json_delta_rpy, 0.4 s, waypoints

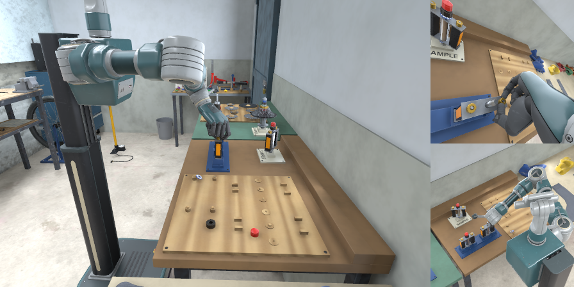R 454 -26 104, 0 -1 -100, 81 -58 0, 3, tips 18 34 106, 18 59 109, 7 44 64, -10 42 57, -22 41 52. Base. Camera 498 -869 440, -6 92 -38, 100 7 1

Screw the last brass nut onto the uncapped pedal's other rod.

{"arm": {"position": {"x": 2.1, "y": -1.9, "z": 0.0}, "rotation": {"roll": 0.0, "pitch": 0.1, "yaw": 50.5}, "grip": 0.08, "thumb": {"thumb_x": 0.0, "thumb_y": -3.7, "thumb_z": 1.1}, "index": {"index_x": -0.1, "index_y": 2.8, "index_z": 0.0}, "middle": {"middle_x": 0.0, "middle_y": -0.4, "middle_z": 0.5}, "ring": {"ring_x": -0.1, "ring_y": 0.0, "ring_z": -0.5}, "little": {"little_x": 0.6, "little_y": 0.3, "little_z": -0.5}}, "base": {"forward": 0.1, "left": 0.2, "turn_left": 0.0}}
